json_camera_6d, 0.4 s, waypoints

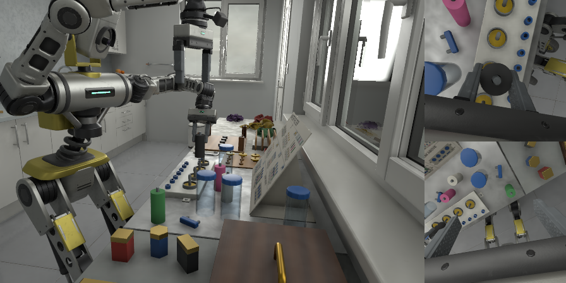R -47 -161 731, -3 97 24, -49 20 -85, 110. L -48 -8 1140, -10 98 -19, -99 -7 14, 38. Base. Camera 420, 3 -97 -24
{"right": {"position": [-0.047, -0.161, 0.731], "rotation": [0.874, 0.144, -0.465, -0.485, 0.196, -0.852], "gripper": 0.110}, "left": {"position": [-0.048, -0.008, 1.140], "rotation": [-0.124, -0.205, -0.971, -0.987, -0.071, 0.142], "gripper": 0.038}, "base": [0.000, 0.000, 0.000]}

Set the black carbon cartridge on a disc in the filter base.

{"right": {"position": [-0.048, -0.161, 0.731], "rotation": [0.874, 0.143, -0.465, -0.485, 0.196, -0.852], "gripper": 0.110}, "left": {"position": [-0.048, -0.002, 1.141], "rotation": [-0.124, -0.203, -0.971, -0.987, -0.071, 0.141], "gripper": 0.028}, "base": [-0.001, 0.000, 0.000]}
